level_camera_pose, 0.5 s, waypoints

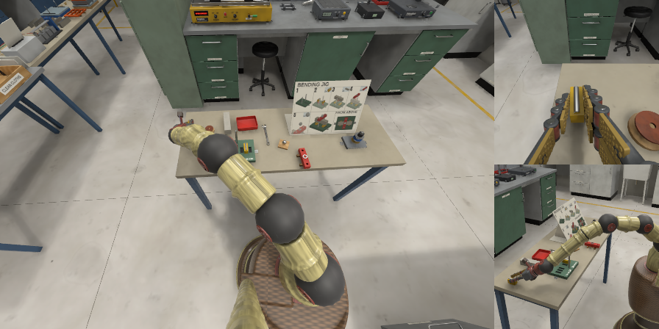R -352 746 739, -12 55 83, 99 0 14, 21. Base. Camera 1556, 1 86 51, 100 -1 0
R412686435488555583599500514021 B500500500

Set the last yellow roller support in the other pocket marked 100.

R429676422489555583599499513010
